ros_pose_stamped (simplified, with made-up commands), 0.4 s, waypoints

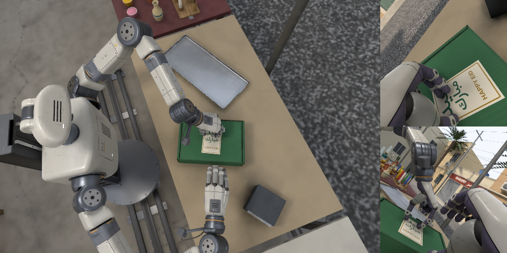R 508 -238 188, 19 68 -71, 19 68 71, 63, tips 15 8 124, 21 85 125, 4 85 125, -12 86 122, -27 88 109. L 553 -50 99, 0 0 -100, -96 27 0, 35, tips 17 -22 125, 23 -71 125, 6 -72 126, -10 -40 66, -21 -39 59. Base. Camera 452 -320 1029, 2 32 -95, 98 -20 -4
right_pose: {position: {x: 0.5084, y: -0.2380, z: 0.1879}, orientation: {x: 0.124, y: 0.915, z: 0.379, w: 0.054}}
right_gripper: {position: 0.0625}
right_thumb: {thumb_x: 0.0151, thumb_y: 0.0078, thumb_z: 0.1245}
right_index: {index_x: 0.0207, index_y: 0.0852, index_z: 0.1255}
right_middle: {middle_x: 0.0039, middle_y: 0.0854, middle_z: 0.1252}
right_ring: {ring_x: -0.0123, ring_y: 0.0860, ring_z: 0.1216}
right_little: {little_x: -0.0273, little_y: 0.0883, little_z: 0.1094}
left_pose: {position: {x: 0.5527, y: -0.0495, z: 0.0987}, orientation: {x: -0.606, y: 0.796, z: -0.002, w: 0.000}}
left_gripper: {position: 0.0349}
left_thumb: {thumb_x: 0.0169, thumb_y: -0.0215, thumb_z: 0.1248}
left_index: {index_x: 0.0231, index_y: -0.0712, index_z: 0.1253}
left_middle: {middle_x: 0.0062, middle_y: -0.0717, middle_z: 0.1258}
left_ring: {ring_x: -0.0100, ring_y: -0.0400, ring_z: 0.0660}
left_little: {little_x: -0.0211, little_y: -0.0391, little_z: 0.0595}
base: {forward: 0.0000, left: 0.0000, turn_left: 0.000}

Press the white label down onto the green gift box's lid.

right_pose: {position: {x: 0.5087, y: -0.2378, z: 0.1877}, orientation: {x: 0.124, y: 0.916, z: 0.379, w: 0.054}}
right_gripper: {position: 0.0626}
right_thumb: {thumb_x: 0.0152, thumb_y: 0.0079, thumb_z: 0.1245}
right_index: {index_x: 0.0207, index_y: 0.0855, index_z: 0.1255}
right_middle: {middle_x: 0.0040, middle_y: 0.0856, middle_z: 0.1252}
right_ring: {ring_x: -0.0123, ring_y: 0.0861, ring_z: 0.1216}
right_little: {little_x: -0.0280, little_y: 0.0878, little_z: 0.1096}
left_pose: {position: {x: 0.5622, y: -0.0183, z: 0.1181}, orientation: {x: -0.606, y: 0.795, z: -0.011, w: -0.011}}
left_gripper: {position: 0.0415}
left_thumb: {thumb_x: 0.0141, thumb_y: -0.0157, thumb_z: 0.1246}
left_index: {index_x: 0.0238, index_y: -0.0772, index_z: 0.1253}
left_middle: {middle_x: 0.0060, middle_y: -0.0776, middle_z: 0.1248}
left_ring: {ring_x: -0.0094, ring_y: -0.0400, ring_z: 0.0659}
left_little: {little_x: -0.0208, little_y: -0.0392, little_z: 0.0595}
base: {forward: 0.0000, left: 0.0001, turn_left: 0.000}
